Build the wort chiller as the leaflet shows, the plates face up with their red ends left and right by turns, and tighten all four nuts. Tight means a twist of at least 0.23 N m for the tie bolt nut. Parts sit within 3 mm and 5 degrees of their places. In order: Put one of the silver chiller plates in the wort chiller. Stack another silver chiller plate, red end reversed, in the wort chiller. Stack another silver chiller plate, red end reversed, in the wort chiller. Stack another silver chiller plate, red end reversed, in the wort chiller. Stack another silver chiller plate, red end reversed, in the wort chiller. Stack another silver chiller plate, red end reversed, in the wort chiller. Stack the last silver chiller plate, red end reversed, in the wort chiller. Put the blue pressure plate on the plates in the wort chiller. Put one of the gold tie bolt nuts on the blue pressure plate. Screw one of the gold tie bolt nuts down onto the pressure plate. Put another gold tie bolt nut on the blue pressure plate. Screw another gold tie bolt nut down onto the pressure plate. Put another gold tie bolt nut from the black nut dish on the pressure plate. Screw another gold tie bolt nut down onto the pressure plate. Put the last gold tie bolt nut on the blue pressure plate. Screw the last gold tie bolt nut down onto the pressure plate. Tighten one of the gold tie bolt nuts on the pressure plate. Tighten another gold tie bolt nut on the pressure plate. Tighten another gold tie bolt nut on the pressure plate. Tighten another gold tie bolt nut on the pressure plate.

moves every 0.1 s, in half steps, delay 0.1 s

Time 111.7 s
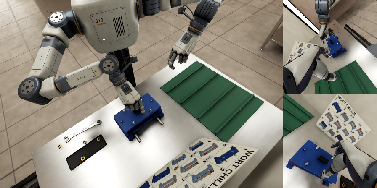C555 R476650336501600500561500421072t515488623i515605623m506544576r490541566l479540559e380614336 L529625377500600500578500563070t515495625i524411625m506411625r490460566l478460559e585588462

hold
R474504489499502502500t500515501i500483500
R442508479t500516501i500481497
R405514467500504500500t500513498i500483491
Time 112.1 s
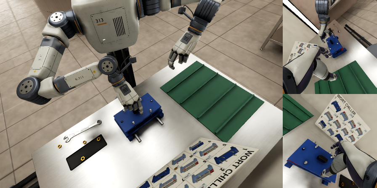C555 R473651335500600500561500420058t515496624i515594624m506543575r490541566l479540559e378614336 L529625377500600500578500563070t515495625i524411625m506411625r490460566l478460559e585588462

R379518459t500509492i501487484
R366520452500504500500t500511485i501489488e358480557
R362520451500506500500t500510485i501490493
R364524452t501511490i501491499
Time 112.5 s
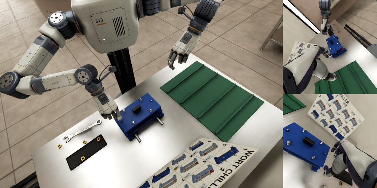C555 R449654327500600500558500419032t516513613i516576608m506543575r490541566l479540559e354612345 L528625377500600500578500563070t515495625i524411625m506411625r490460566l478460559e585588462

R366530454500504500500t501511496i500495500
R370536454500504500500t500505500i500499500
R374542455500506500500t500502499i501494498m500500498r500500499l500500499
R378544456t500499500i500499500m501500500r500500501l500499500
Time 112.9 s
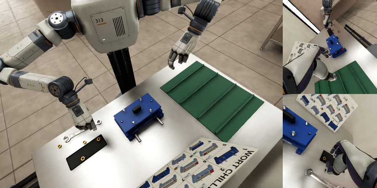C555 R422661318500600500556500417019t516523607i517570608m506543574r490541566l479540559e330607362 L529625377500600500578500563070t515495625i524411625m506411625r490460566l478460559e585588462

R378544456500504500500t501503499
R378544456500504500500t501505499i501496499m500500499r500500499
R378544456500504500500t501503500i500501500m499500500r499500500
R381544459500504500500i500501500r499500500
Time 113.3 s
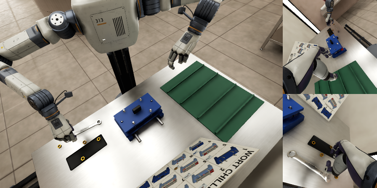C555 R397670309501600500554500416014t517526606i518565607m506543573r490540566l479539559e319601376 L529625377500600500578500563070t515495625i524411625m506411625r490460566l478460559e585588462

R386542461499506502500m500500501r500500501
R409534468
R434524476
R466512487
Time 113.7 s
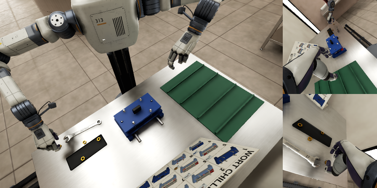C555 R376678302500600500551500414015t518526607i517568607m506543574r490540566l479539559e316598382 L529625377500600500578500563070t515495625i524411625m506411625r490460566l478460559e585588462

hold
hold
hold
hold
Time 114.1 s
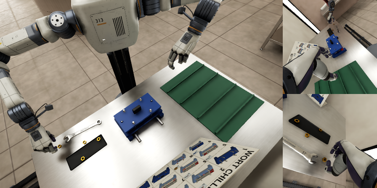C555 R373679301500600500551500414015t518526607i517568607m506543574r490540566l479539559e316598382 L529625377500600500578500563070t515495625i524411625m506411625r490460566l478460559e585588462

R498520499
R497540501
R497550501
R500544500500498500500
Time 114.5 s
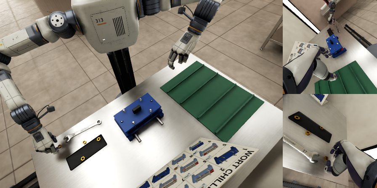C555 R373684301500600500551500414015t518526607i517568607m506543574r490540566l479539559e316599382 L529625377500600500578500563070t515495625i524411625m506411625r490460566l478460559e585588462

R500534500
R500522500
R500510500
hold
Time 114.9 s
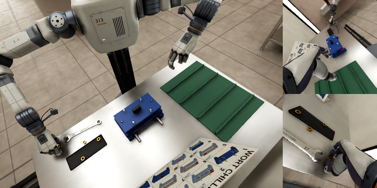C555 R373689301500600500552500414015t518526606i517568607m506543574r490540566l479539559e317602380 L529625377500600500578500563070t515495625i524411625m506411625r490460566l478460559e585588462

Rt499499500
Ri499501501
hold
Rt500504500i500496501
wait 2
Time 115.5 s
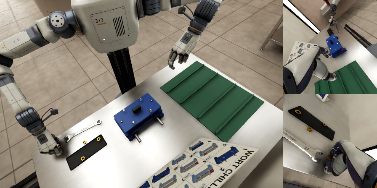C555 R373689301500600500552500414014t517526606i517567607m506543574r490540566l479539559e318602380 L529625377500600500578500563070t515495625i524411625m506411625r490460566l478460559e585588462

Rt500503501i500496501
Ri500496501
Rt500498501i500496501
Rt500496500i500495501
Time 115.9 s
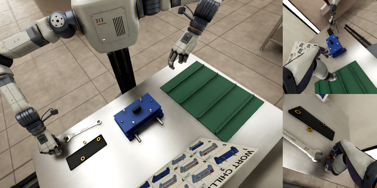C555 R373689301500600500552500414007t517531607i518562607m506543574r490540566l479539559e318602380 L529625377500600500578500563070t515495625i524411625m506411625r490460566l478460559e585588462

Rt500501499i500499499r500500499
Rt501504498i501498498m500500497r500500497l500501498
Rl501500497
R497498501i500497499m500500497r500500497l501501497
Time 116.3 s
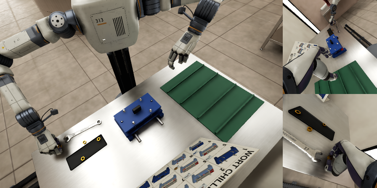C555 R373689301500600500552500414006t517531606i518560607m506543573r490540565l479539559e318602380 L529625377500600500578500563070t515495625i524411625m506411625r490460566l478460559e585588462

R499488502t500502500i500497500m500500497r500500497l501501498
R500480500i500496499m500500497r500500497l500500498
R500474500i501495498m500500497r500500497l500500498
R500470500
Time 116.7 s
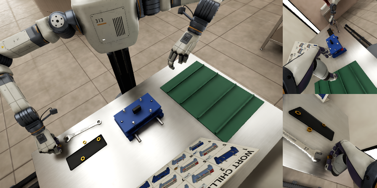C555 R372688301500600500552500414005t518532606i518560608m506543569r490540561l479540555e317601380 L529625377500600500578500563070t515495625i524411625m506411625r490460566l478460559e585588462

R500468500t500503498i501495498m500500497r500501498l500501498
R500478500
hold
Rt499502499m500501499r500501499l500501499
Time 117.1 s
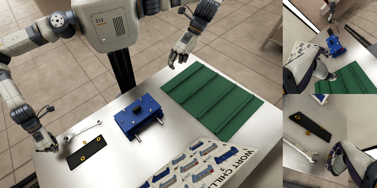C555 R372682301500600500552500414005t518532606i518560608m506543566r490541559l479540553e316599382 L529625377500600500578500563070t515495625i524411625m506411625r490460566l478460559e585588462

hold
hold
R500496500e499490497 L500496500
R500484500e501480498 L500484500e500484500
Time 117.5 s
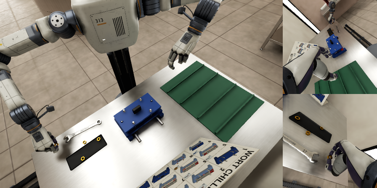C555 R372682301500600500552500414005t517532607i518560608m506544565r490542558l478541552e316599382 L529625377500600500578500563070t515495625i524411625m506411625r490460566l478460559e585588462

R501466498e500466500 L500468500e500468500
R500456500e499456502 L500456500e500458500
R500444500e499450502 L499444502e501452498
R500442500e499448504 L500444500e501450498
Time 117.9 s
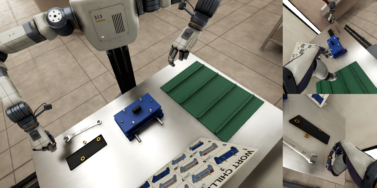C555 R373676301500600500552500414006t517532607i518560608m506544565r490542558l478541552e316593382 L529619377500600500578500563070t515495625i524411625m506411625r490460566l478460559e585583462

R500450500e499450502 L500450500e500450500
R500454500e500452500 L500452500e500452500
R500454500e500452500 L500452500e500452500
R500456500e500454500 L500456500e500452500
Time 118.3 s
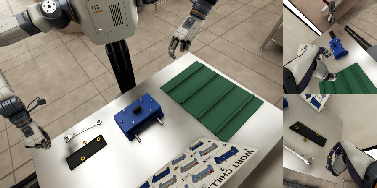C555 R373665301500600500552500414006t517532607i518560608m506544565r490542558l478541552e316583382 L529608377500600500578500563070t515495625i524411625m506411625r490460566l478460559e585572462

R500466500e501458496 L500468500e499456502
R500482500e501474496 L500482500
L500496500
hold
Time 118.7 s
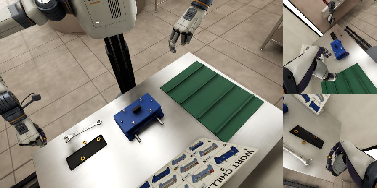C555 R372658301500600500552500414006t517532607i518560608m506544565r490542558l478541552e316575381 L529601377500600500578500563070t515495625i524411625m506411625r490460566l478460559e585564462

hold
hold
hold
B499502500
B496512500
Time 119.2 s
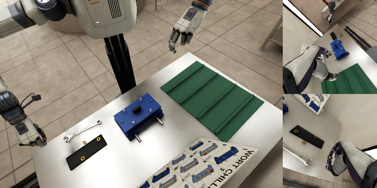C555 R372658301500600500552500414006t517532607i518560608m506544565r490542558l478541552e316575381 L529601377500600500578500563070t515495625i524411625m506411625r490460566l478460559e585564462

B491526500
B486538500
B483548500
B482552500
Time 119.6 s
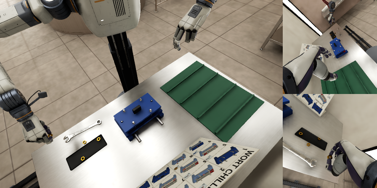C555 R380659306500600501552500414006t517532607i518560608m506544565r490542558l478541552e324575388 L536601382500600501578499563070t515495625i524411625m506411625r490460566l478460559e593564468

B483550500
B485544500
B488533500
R495504496501500498500 B493519500
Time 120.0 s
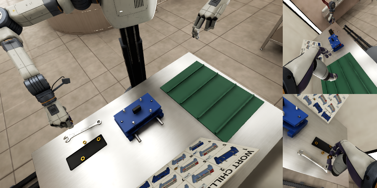C555 R400658321499600500552500414006t517532607i518560608m506544565r490542558l478541552e343575402 L557602397500600500578500563070t515495625i524411625m506411625r490460566l478460559e612564482

hold
hold
hold
hold
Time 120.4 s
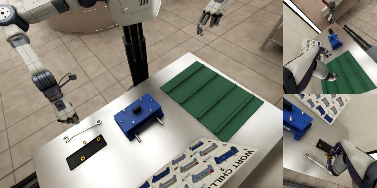C555 R404658324500600500552500414006t517532607i518560608m506544565r490542558l478541552e347575405 L560601401500600500578500563070t515495625i524411625m506411625r490460566l478460559e616564485

hold
hold
hold
hold
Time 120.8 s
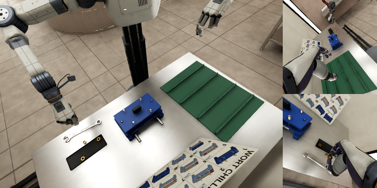C555 R404658324500600500552500414006t517532607i518560608m506544565r490542558l478541552e347575405 L560601400500600500578500563070t515495625i524411625m506411625r490460566l478460559e616564485

hold
R523500506500494500500
R551500512500488500500
R574498518500482500500
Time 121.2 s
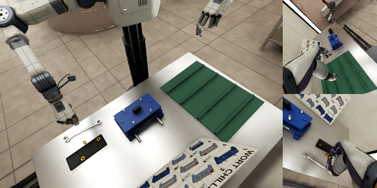C555 R405658324500600500553500415006t517532607i518560608m506544565r490542558l478541552e348575404 L559601400500600500578500563070t515495625i524411625m506411625r490460566l478460559e616564485

R582500518500480500500
R586500520500478500500
R584500519500478500500
R586500520500480500500
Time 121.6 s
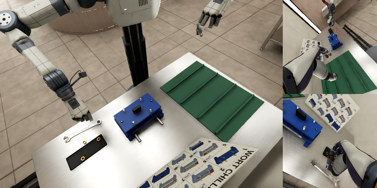C555 R421658328500600500564500423006t517532607i518560608m506544565r490542558l478541552e351578399 L560601400500600500578500563070t515495625i524411625m506411625r490460566l478460559e616564485

R586500520500480500500
R587500522500478500500
R588498520500478500500e534518459
R586500520500478500500
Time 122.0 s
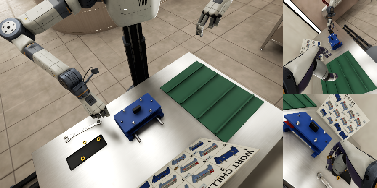C555 R439658332500600500575500434006t517532607i518560608m506544565r490542558l478541552e356583392 L560601400500600500578500563070t515495625i524411625m506411625r490460566l478460559e616564485

R584500519501480498500
R572502519501482498500
R555500513500486500500
R529498507
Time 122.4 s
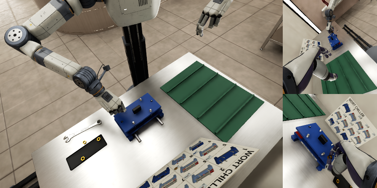C555 R455658336500600500583500445006t517532607i518560608m506544565r490542558l478541552e364587384 L560601400500600500578500563070t515495625i524411625m506411625r490460566l478460559e616564485

hold
R502500501
hold
hold
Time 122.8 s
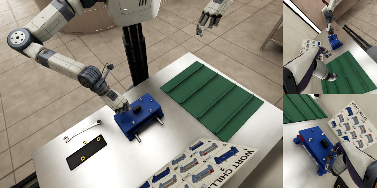C555 R459658337500600500585500448006t517532607i518560608m506544565r490542558l478541552e366589382 L560601400500600500578500563070t515495625i524411625m506411625r490460566l478460559e616564485

R500512500500502500500
R500524500500504500500
R499530502500504500500
R498528499500504500500
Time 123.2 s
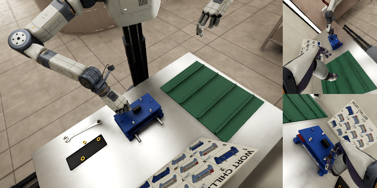C555 R459660337500600500585500447006t517532607i518560608m506544565r490542558l478541552e367590382 L560601400500600500578500563070t515495625i524411625m506411625r490460566l478460559e616564485

R498522499
R500514500
R500506500
hold
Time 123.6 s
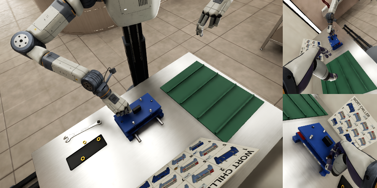C555 R459665337500600500584500445006t517532607i518560608m506544565r490542558l478541552e367592382 L560601400500600500578500563070t515495625i524411625m506411625r490460566l478460559e616564485

hold
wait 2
R500504500
R500506500
R500508500
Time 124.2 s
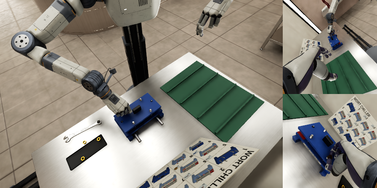C555 R459666337500600500584500445006t517532607i518560608m506544565r490542558l478541552e367592382 L560601400500600500578500563070t515495625i524411625m506411625r490460566l478460559e616564485

R500508500500502500500
R500506500500506500500
R497504501500516500500
R497504501502542501500
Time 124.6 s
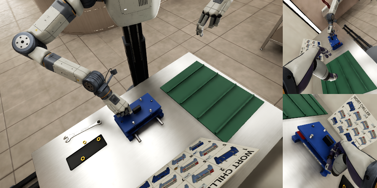C555 R459667337500600500582500443006t517532607i518560608m506544565r490542558l478541552e368593382 L560601400500600500578500563070t515495625i524411625m506411625r490460566l478460559e616564485

R497504501502570501500
R497504501500592500500
R497502501498606499500
R497502501500614500500
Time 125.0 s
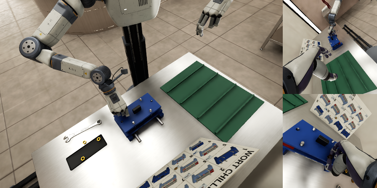C555 R459667337500600501544501410006t517532606i518560608m506544565r490542558l478541552e369599383 L560601400500600500578500563070t515495625i524411625m506411625r490460566l478460559e616564485

R497502501500618500500e580568480
R499502502499620502500
R499502502499620502500
R499502502499608502500e599554488
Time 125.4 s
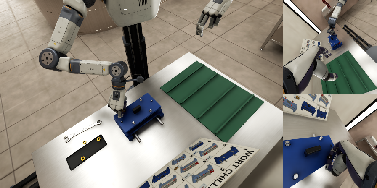C555 R459667337501600500465500406006t517532606i518560608m506544565r490542558l478541552e383613381 L560601400500600500578500563070t515495625i524411625m506411625r490460566l478460559e616564485

R501502503502592501500e582526480
R504502501502576501500e558466450
R502502501502566501500e545428433
R498500499499544502500e529438450
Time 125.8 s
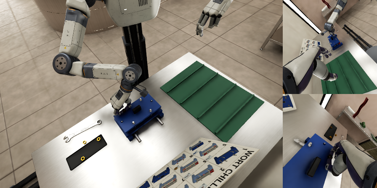C555 R459667338501600500418501443005t517533606i518560607m506544565r490542558l478541552e399617375 L560601400500600500578500563070t515495625i524411625m506411625r490460566l478460559e616565485

hold
hold
hold
hold
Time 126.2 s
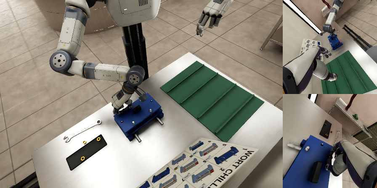C555 R459667338500600499411500455005t517532606i518560608m506544565r490542558l478541552e403610369 L560601400500600500578500563070t515495625i524411625m506411625r490460566l478460559e616564485

hold
R500498500500494500500t500501499i501497498
R499498497500482500500t500501500i500499500
R499498497500444500500t500499500i500501500
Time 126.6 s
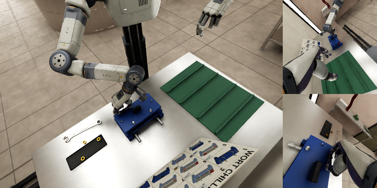C555 R459667338500600500412500452005t517532606i519560608m506544565r490542558l478541552e402609369 L560601400500600500578500563070t515495625i524411625m506411625r490460566l478460559e616564485

R499498496500406500500t500496501i500503500e432458503
R497500497500384500500t500494501i500505499
R498500499500378500500e403442519
R498500499500378500500t499498500i499502500
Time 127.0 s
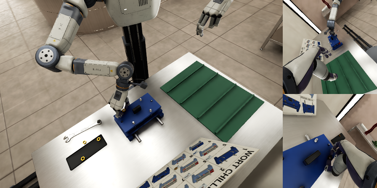C555 R459667337500600500458500409013t517527608i518564607m506544565r490542558l478541552e391603370 L560601400500600500578500563070t515495625i524411625m506411625r490460566l478460559e616564485

R500498500501378498500t500501498i499502500m500499503r500500502l500499502
R502498501501378498500t500501499m500499506l500500503e424442532
R502498501499382497500i500501500m500500506r500497504l500500503
R503498499499400497500t501500500m500500505r500497504l500500503
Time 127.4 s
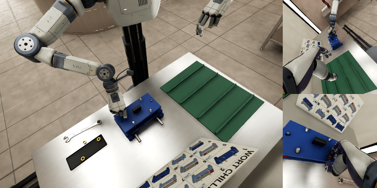C555 R459667337499600501540501408013t517527606i517567607m506543569r490542560l478541554e374591376 L560601400500600500578500563070t515495625i524411625m506411625r490460566l478460559e616564485

R501498498501420498500m500500504
R503498499501432498500r500500502l501498503e505450485
R503498499501440498500r500501503l501498503e516442476
R501498496499464497500r500501501l500500501
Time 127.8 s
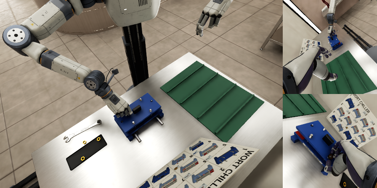C555 R459667337499600500583501444014t517527606i518567607m506543574r490539564l479540558e370582376 L560601400500600500578500563070t515495625i524411625m506411625r490460566l478460559e616564485

R501498496r500501501l500500501
Rr500501501
hold
Rt500501500i500499500
